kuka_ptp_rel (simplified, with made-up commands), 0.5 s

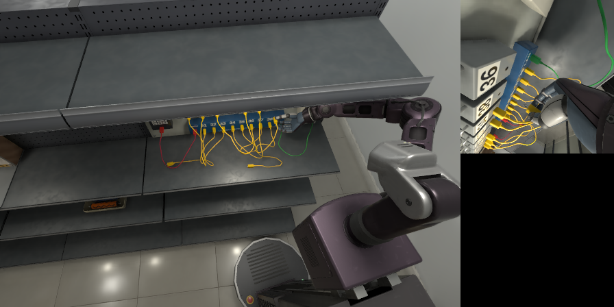R joints 99 49 -121 99 126 -22 134, 551 -79 1246, 41 91 -9, -2 -9 -100, 9, tips 13 29 104, 17 51 105, 3 51 105, -11 46 101, -23 48 92. Torso joints 941. Base. Camera 33 276 2001, 48 -14 -87, -29 -96 -1

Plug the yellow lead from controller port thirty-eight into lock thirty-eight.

PTP_REL {A1 -3.20, A2 -1.52, A3 3.75, A4 -5.68, A5 -0.61, A6 1.16, A7 -4.51}
GRIP(0.0)
